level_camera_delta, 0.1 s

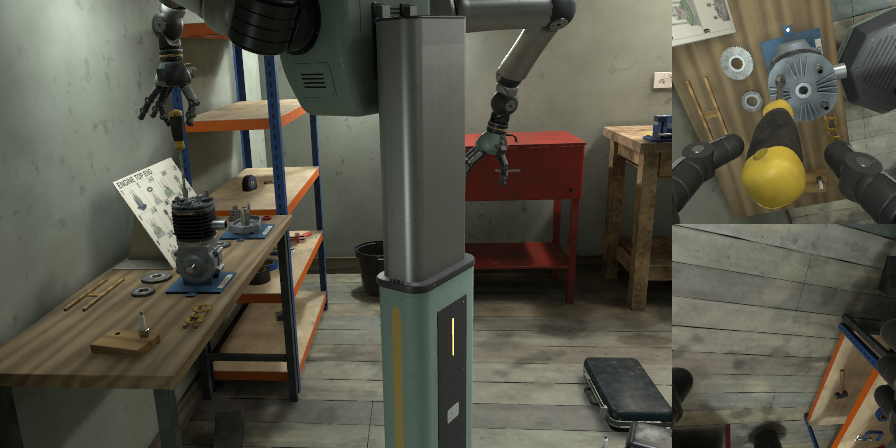R 419 394 1838, -23 96 13, -96 -21 -17, 117, tips 0 -68 145, 23 67 147, 0 67 147, -23 67 147. L -416 153 1625, 0 100 0, 91 0 -42, 50, tips 0 35 145, 23 -103 129, 0 -33 147, -23 -102 129. Base. Camera 596, -1 27 96, 100 5 0

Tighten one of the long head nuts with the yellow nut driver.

R500500500500500500501t500499500i500499500m500500500r500499500 L499501499500500500501t500500501i500500501m500500500r500500500 B500500500
